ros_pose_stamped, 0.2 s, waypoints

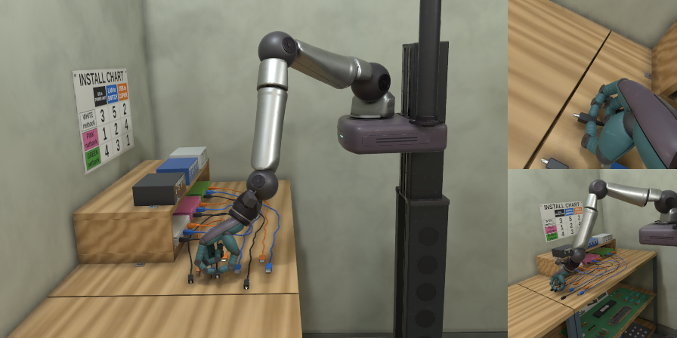R 493 441 20, -1 32 -95, 100 4 0, 0, tips 18 35 106, 21 57 108, 6 43 65, -10 41 58, -22 40 53. Base. Camera 341 1432 496, 5 -97 -22, -100 -4 -5
pose: {position: {x: 0.4930, y: 0.4405, z: 0.0202}, orientation: {x: -0.685, y: -0.710, z: -0.112, w: 0.115}}
gripper: {position: 0.0005}
thumb: {thumb_x: 0.0181, thumb_y: 0.0345, thumb_z: 0.1058}
index: {index_x: 0.0213, index_y: 0.0565, index_z: 0.1081}
middle: {middle_x: 0.0061, middle_y: 0.0434, middle_z: 0.0651}
ring: {ring_x: -0.0098, ring_y: 0.0407, ring_z: 0.0582}
little: {little_x: -0.0215, little_y: 0.0402, little_z: 0.0529}
base: {forward: 0.0000, left: 0.0000, turn_left: 0.000}

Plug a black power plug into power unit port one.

pose: {position: {x: 0.4929, y: 0.4216, z: 0.0601}, orientation: {x: -0.727, y: -0.667, z: -0.118, w: 0.108}}
gripper: {position: 0.0000}
thumb: {thumb_x: 0.0180, thumb_y: 0.0414, thumb_z: 0.1029}
index: {index_x: 0.0197, index_y: 0.0498, index_z: 0.1040}
middle: {middle_x: 0.0061, middle_y: 0.0444, middle_z: 0.0631}
ring: {ring_x: -0.0099, ring_y: 0.0409, ring_z: 0.0569}
little: {little_x: -0.0214, little_y: 0.0407, little_z: 0.0517}
base: {forward: 0.0002, left: 0.0000, turn_left: 0.000}
